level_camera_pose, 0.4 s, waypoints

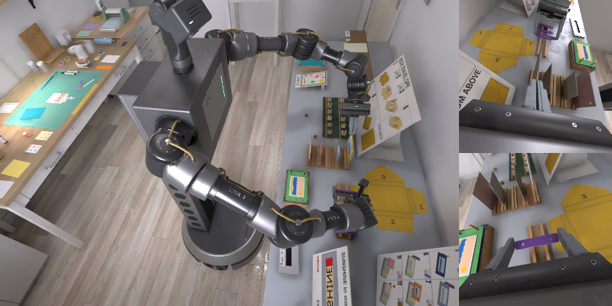R 355 948 503, 17 64 74, 97 0 -23, 85. L 431 883 754, -16 64 -75, -98 0 22, 2. Base. Camera 1018, -9 79 61, 99 12 0
R589737376517564574597500477085 L608721438484564425402500522002 B500500500

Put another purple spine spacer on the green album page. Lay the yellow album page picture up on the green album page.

R572730384517564575598500478080 L596707440472561426404477517000
